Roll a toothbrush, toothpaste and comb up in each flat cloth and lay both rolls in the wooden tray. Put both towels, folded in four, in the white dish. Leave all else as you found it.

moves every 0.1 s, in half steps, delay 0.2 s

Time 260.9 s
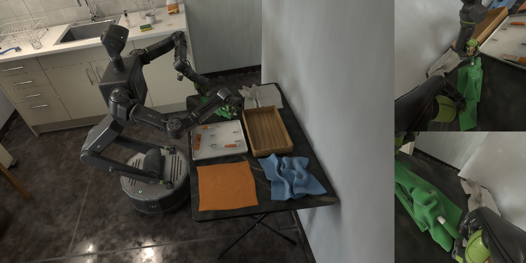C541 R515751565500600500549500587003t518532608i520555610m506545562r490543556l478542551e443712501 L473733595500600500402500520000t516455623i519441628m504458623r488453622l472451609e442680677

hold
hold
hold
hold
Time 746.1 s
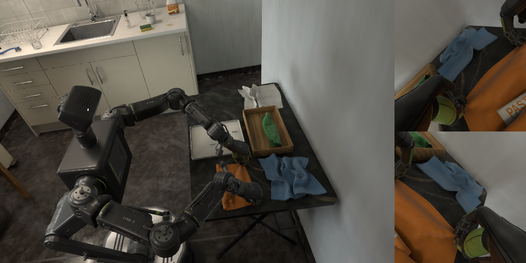C541 R520754421500600500598500521000t516541622i523555624m507555623r490543556l478541551e446703357 L516753471500600500401500512000t516457622i523445624m506444624r490457556l478458551e444694535

R492480500 L494482500
R486472500 L489474500
R483466501 L486470500
R483468501 L484472499e497480509
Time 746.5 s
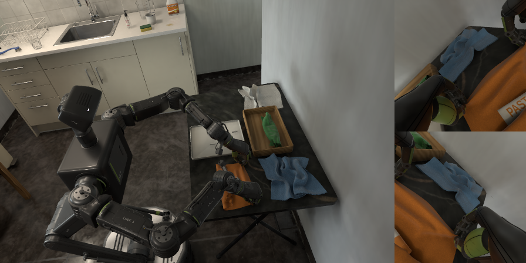C541 R519752421500600500598500521000t516541622i523555624m507555623r490543556l478541551e445701356 L516750471500600500401500512000t516456621i523446624m506445623r490457556l478458551e444693536

R482472499 L484478499
R480478501 L484480499
R480480501 L483482501
R480484501 L483484501
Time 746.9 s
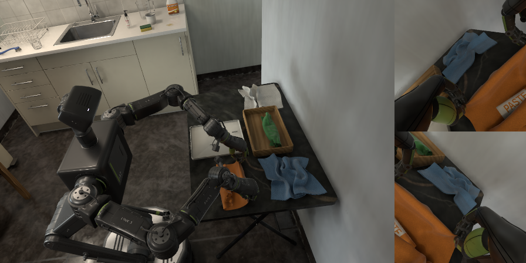C541 R516745421500600500598500521000t516541622i523555624m507555623r490543556l478541551e444699353 L513745471500600500401500512000t516456621i523446624m506445623r490457556l478458551e443689537

R480484501 L483486501t500496499
R479486499 L482488499
R479488499 L482490499
R477490501 L480492501m500503499
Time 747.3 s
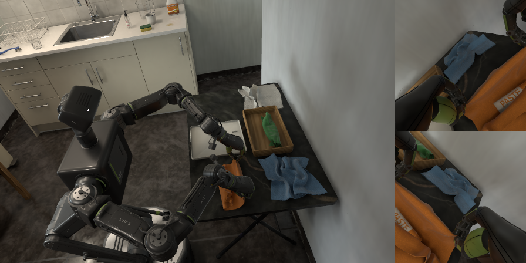C541 R512742421500600500598500521000t516541622i523555624m507555623r490543556l478541551e443698351 L509742471500600500401500512000t516455621i523447624m506445624r490457556l478458551e442688539

R477492501e495490490 L480494501i500503500
R486494500 L487496499
Li500503499
Lt500495499m499504499
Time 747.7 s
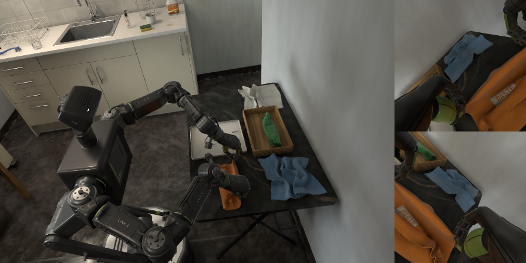C541 R507741421500600500598500521000t516541622i523555624m507555623r490543556l478541551e442696349 L505741471500600500401500512000t516455622i523447624m506445624r490457556l478458551e441688541

hold
L497498500t500495498
Lt500494498i499504499m500504498
R497498500
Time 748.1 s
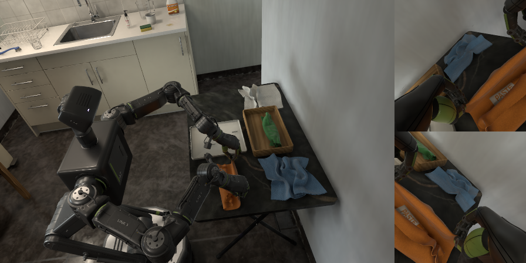C541 R507741421500600500598500521000t516541622i523555624m507555623r490543556l478541551e442696349 L505741471500600500401500512000t516455622i523447624m506446624r490457556l478458551e441688541

hold
hold
Lm500503499
Ri500497499 Lt500505502i501500501m500499502r500501505l501502504
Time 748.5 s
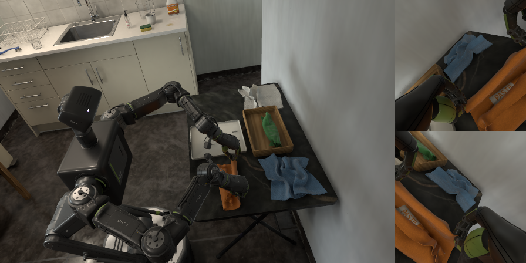C541 R507741421500600500598500521000t516541622i523555624m507555623r490543556l478541551e442696349 L505741471500600500401500512000t515455622i523447625m506447623r490457556l478458551e441688541

Lt500502502i501503501m500501502r500503510l501503509
Lm500502501
Lt500498499i499503499m500502499r500501505l500501505
Lt501491497i498505498m500505498r500499499l500499499
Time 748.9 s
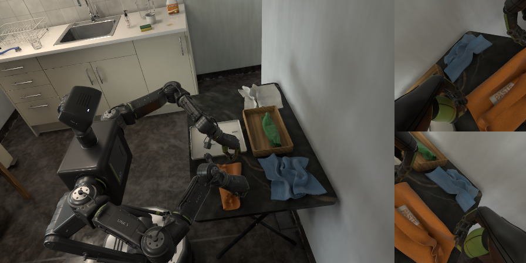C541 R507741421500600500598500521000t516541622i523555624m507555623r490543556l478541551e442696349 L505741471500600500401500512000t515458624i524448626m506448625r490460564l479461558e441688541

L501500499t501495498i499501499m500501499r500499499l500500499
L508500497t500506500i501490501m500492500
L511502497t500518501i501486501m500485501r500500502l500500501
L511504497t500520501i501485500m500481501l500500501
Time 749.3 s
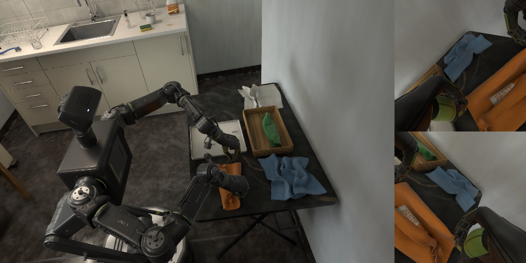C541 R507741421500600500598500521000t515541622i523555624m507555623r490543556l478541551e442696349 L506741471500600500401500512000t515457623i524447626m506447625r490459564l478461558e442688540

L511506497t500516500i499488499m500487500
L510506498t500508500
L510506498m500498500
L510506498i500498500
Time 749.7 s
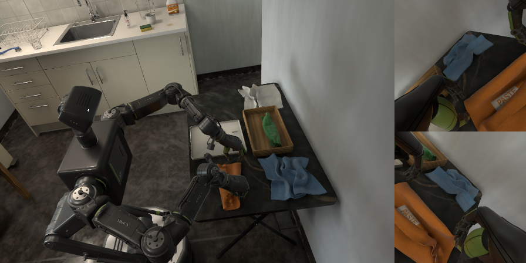C541 R507741421500600500598500521000t515541622i523555624m507555623r490543556l478541551e442696349 L509743471500600500401500512032t515477624i524430625m506429625r490459566l478461559e443689538

L508506500
L507508498
L507510498
L506512500
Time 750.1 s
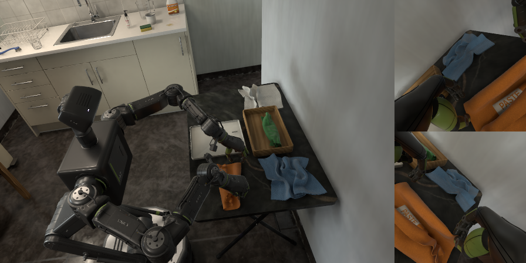C541 R507741421500600500598500521000t515541622i523555624m507555623r490543556l478541551e442696349 L511745470500600500401500512035t515478624i524429625m506428626r490459566l478461559e443690537

L503510500
hold
hold
Lt500498500i500501500m500502500
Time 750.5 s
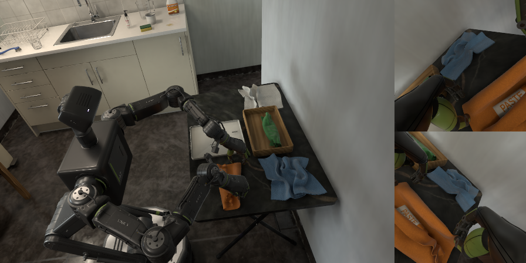C541 R507741421500600500598500521000t515541622i523555624m507555623r490543556l478541551e442696349 L512747470500600500401500512035t515478624i524429625m506428626r490459566l478461559e444692536

L500502500t500495500i500505500m500505500
L500506500
L500510500i500501500m500502500
L500510500t501489498i499504499m500505498r500500498l501500499
L500510500t500497499i500502500m500503499r500501500l501500500e503502494
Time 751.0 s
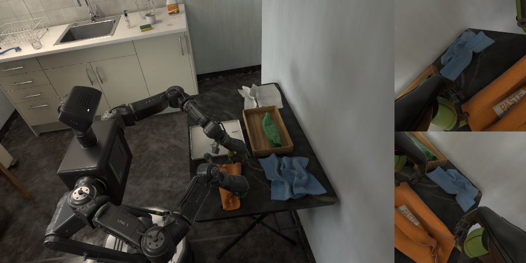C541 R507741421500600500598500521000t515541622i523555624m507555623r490543556l478541551e442696349 L513749470500600500401500512026t515473624i524433625m506433626r490459566l478461559e444692536

Re500502500 L500508500t500492498i500506499m500505498r500500498l501500498e501498496
L499508499t499505501i501499501m500498501r500500501l500500501
L497510500r500500501
L499504499
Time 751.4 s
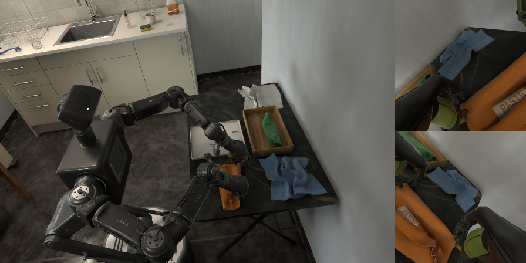C541 R507741421500600500598501521000t515541622i523555624m507555623r490543556l478541551e442697349 L513752470500600500401500512015t515467623i524437625m506437624r490460564l479461558e444693536

L497508500i500499500
hold
hold
L499502501
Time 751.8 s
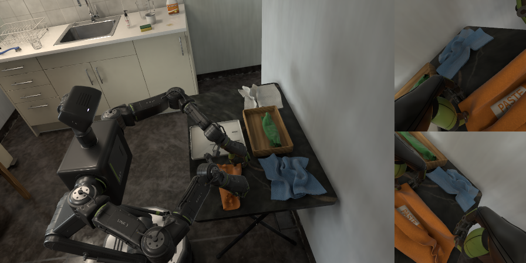C541 R507741421500600500598500521000t515541622i523555624m507555623r490543556l478541551e442696349 L513753470500600500401500512023t515472624i524434625m506434625r490460566l479461560e444694535

hold
hold
Lt501501501
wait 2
L496502502t500496500i500505500m500505500
L493502502t500495500
L493502502t500498500i500501500m500501500
L493502502t501493498i499503499m500502499r500500499l500500499
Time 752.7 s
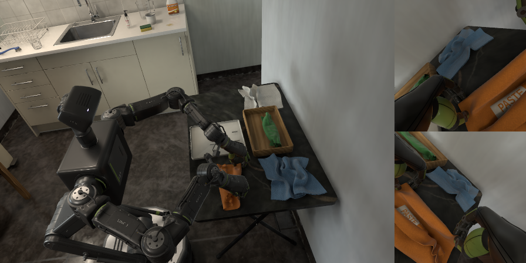C541 R507741421500600500598500521000t515541622i523555624m507555623r490543556l478541551e442696349 L513753470500600500401500512018t515470625i524437626m506437625r490460566l479461560e444694536

L493502502t501488496i499505498m500504498r500500497l501500497
L492502503t501486496i499507498m500507498
L493500502r500500497
L494498500t501495499m500502499r500500497l501500497
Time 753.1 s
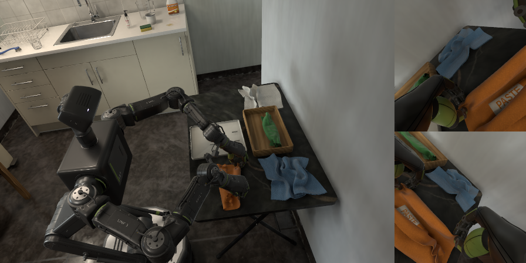C541 R507741421500600500598500521000t515541622i523555624m507555623r490543556l478541551e442696349 L512753470500600500401500512003t516459622i523442624m506441624r490460564l479461557e444694536

Lm500502499
Li500503499r500500497
Lt500497499r500500497l500500498
Lt500496499l500500498
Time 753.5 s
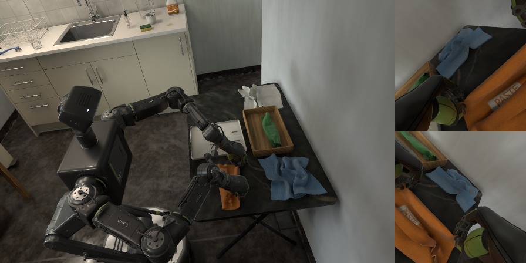C541 R507741421500600500598500521000t515541622i523555624m507555623r490543556l478541551e442696349 L511753470500600500401500512000t516457622i523442624m506443623r490460561l479461555e444694537

Lm500502500r500499497l500499498
Li499504500
Ll500499499
Li499504499m500503499r499499499l500499499
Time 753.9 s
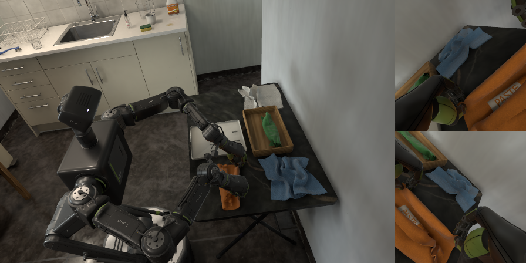C541 R507741421500600500598500521000t515541622i523555624m507555623r490543556l478541551e442696349 L511753470500600500401500512000t516457622i524442624m506443624r490459557l479460552e444694537

Lt500495498i499504498
Lt500494498m499503499r500498499l500499499
hold
L499498501
Lm500503499
L499496501r499499500
L497492500
L497488500
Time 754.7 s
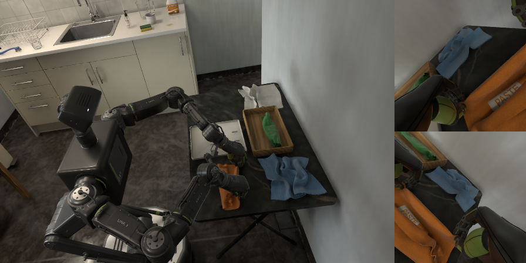C541 R507741421500600500598500521000t515541622i523555624m507555623r490543556l478541551e442696349 L511753470500600500401500512000t516457622i523443624m506444624r490457556l478459551e443694537

L494484500i500505499
L492480500
L489478500
L487476499m500503499
